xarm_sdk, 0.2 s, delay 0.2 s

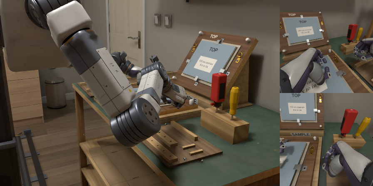R 526 -45 94, 13 54 -83, 95 -30 -4, 0, tips 18 38 106, 19 52 108, 7 45 64, -10 42 57, -22 41 52. L 529 112 109, 11 -61 -78, -97 9 -21, 5, tips 17 -32 106, 18 -61 108, 6 -44 74, -10 -40 66, -21 -39 59. Base. Camera -82 -974 493, 43 85 -30, 89 -45 0
right.set_servo_cartesian([526.1, -44.9, 94.4, -177.0, -33.7, 70.7])
right.set_gripper_position(0)
right.move_thumb(17.6, 38.2, 106.0)
right.move_index(19.0, 52.3, 107.8)
right.move_middle(6.6, 44.7, 64.2)
right.move_ring(-10.4, 42.1, 57.4)
right.move_little(-21.7, 41.2, 52.2)
left.set_servo_cartesian([528.9, 111.7, 109.3, -164.7, -35.7, -104.6])
left.set_gripper_position(46)
left.move_thumb(17.0, -32.4, 106.3)
left.move_index(18.2, -61.4, 108.3)
left.move_middle(6.5, -43.8, 74.2)
left.move_ring(-10.2, -40.2, 65.8)
left.move_little(-21.1, -39.4, 59.1)
base.move(0.0, 0.0, 0.0)

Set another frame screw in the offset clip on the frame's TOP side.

right.set_servo_cartesian([527.6, 67.5, 97.0, -177.4, -51.4, 91.6])
right.move_thumb(18.5, 41.3, 104.1)
right.move_index(19.9, 48.9, 105.4)
right.move_middle(6.6, 44.7, 64.1)
right.move_ring(-10.6, 42.3, 57.1)
right.move_little(-21.3, 41.2, 52.1)
left.set_servo_cartesian([529.2, 111.7, 109.4, -164.7, -35.7, -104.6])
left.set_gripper_position(45)
left.move_thumb(17.0, -32.6, 106.2)
left.move_index(17.8, -61.8, 108.3)
left.move_middle(6.5, -43.8, 73.7)
left.move_ring(-10.3, -40.2, 65.9)
left.move_little(-21.4, -39.5, 58.5)
